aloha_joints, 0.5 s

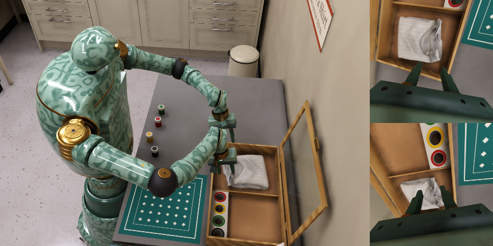R joints 88 23 -96 85 96 -86 1, 559 -84 132, 24 5 -97, -97 0 -24, 43. L joints 66 25 -65 89 87 -96 -6, 554 78 132, 25 -23 -94, -97 -1 -25, 47. Torso joints 352. Base. Camera 500 -915 1261, -9 69 -72, 99 11 -1
[1.156, 0.431, -1.139, 1.551, 1.517, -1.677, -0.112, 0.42, 1.533, 0.393, -1.668, 1.479, 1.676, -1.492, 0.011, 0.39, 0.352, 0.000, 0.000, 0.000]

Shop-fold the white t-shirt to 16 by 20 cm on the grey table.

[1.148, 0.301, -1.163, 1.281, 1.506, -1.644, -0.227, 0.45, 1.453, 0.206, -1.659, 1.105, 1.725, -1.493, -0.175, 0.42, 0.352, 0.000, 0.000, 0.000]
